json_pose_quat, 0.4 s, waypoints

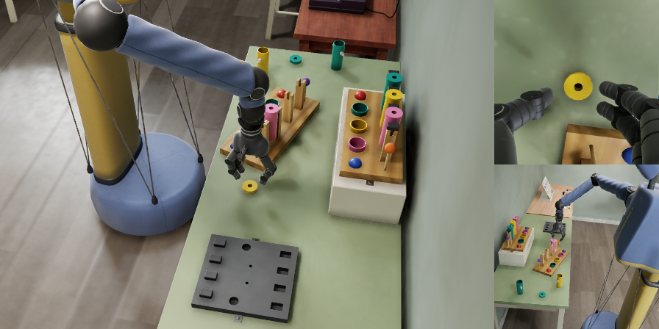R 660 -524 68, 0 1 -100, -99 16 0, 58, tips 0 -41 176, 15 39 178, -15 39 178. Base. Camera 999 -1730 1353, -20 68 -70, 96 28 1
{"arm": {"position": [0.660, -0.524, 0.068], "rotation": [0.003, -0.647, 0.763, 0.001], "gripper": 0.058, "thumb": [0.000, -0.041, 0.176], "index": [0.015, 0.039, 0.178], "middle": [-0.015, 0.039, 0.178]}, "base": [0.000, 0.000, 0.000]}

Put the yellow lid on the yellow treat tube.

{"arm": {"position": [0.660, -0.522, 0.024], "thumb": [0.000, -0.041, 0.177], "middle": [-0.015, 0.040, 0.178]}}
